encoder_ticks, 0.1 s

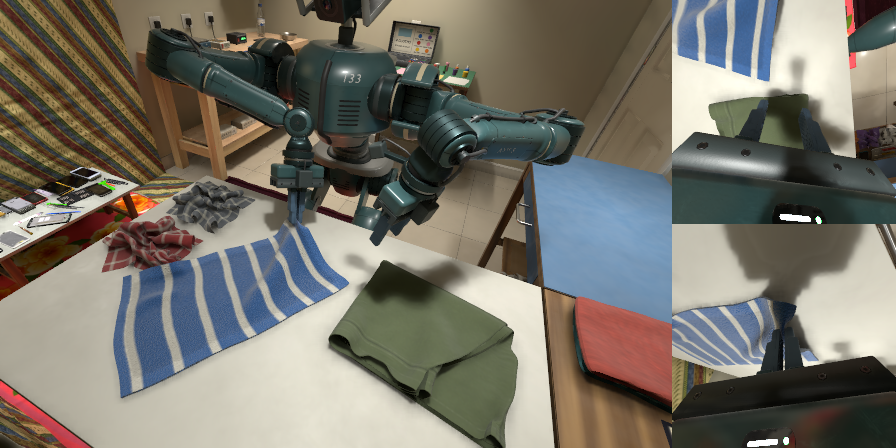R joints 107 10 -107 117 -106 69 59, 380 49 824, 37 15 -92, -75 62 -20, 5. L joints 101 63 -90 102 111 -92 -76, 433 269 907, -7 -26 -96, -90 44 -5, 44. Torso joints 253. Base. Camera 889 336 1275, -73 -27 -62, -40 91 7
3262,2160,834,3376,844,2830,2720,5,3196,2762,1028,3205,3312,998,1184,44,253,0,0,2048

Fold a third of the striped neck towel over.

3254,2183,819,3423,818,2828,2744,5,3192,2745,1029,3189,3310,999,1174,44,253,0,0,2048
